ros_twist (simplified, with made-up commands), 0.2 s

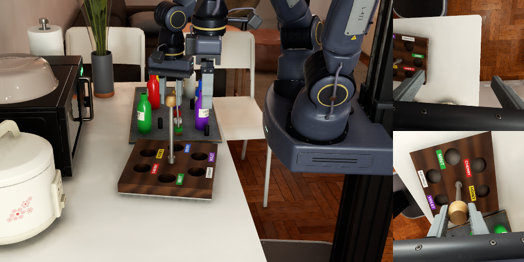R 445 98 968, 0 1 -100, 98 -21 0, 31. L 349 384 1109, 0 0 -100, 0 100 0, 110. Base. Camera 348 1308 1474, 2 -90 -44, -100 -3 2

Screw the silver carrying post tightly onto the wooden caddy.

right_twist: {linear: {x: 0.000, y: 0.000, z: 0.000}, angular: {x: 0.00, y: 0.00, z: 0.00}}
right_gripper: {position: 0.041}
left_twist: {linear: {x: 0.000, y: -0.002, z: 0.001}, angular: {x: 0.00, y: 0.00, z: 0.00}}
left_gripper: {position: 0.110}
cmd_vel: {linear: {x: 0.000, y: 0.000}, angular: {z: 0.00}}
